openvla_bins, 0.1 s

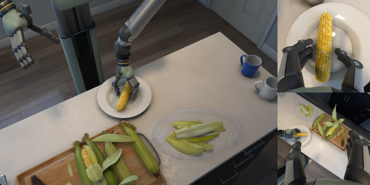R -322 -139 864, 57 75 33, -39 60 -69, 126, tips 0 -75 145, 23 74 147, 0 74 147, -23 74 147. L -65 3 1287, 4 92 39, -93 -10 34, 63, tips 0 41 145, 23 -38 147, 0 -39 147, -23 -39 147. Camera 1063, -1 -60 -80

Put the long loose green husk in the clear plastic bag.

128 128 128 128 128 128 255 128 128 128 128 128 128 128 128 128 128 128 128 128 128 128 128 128 128 142 128 128 128 128 128 128 128 128 128 128 128 128
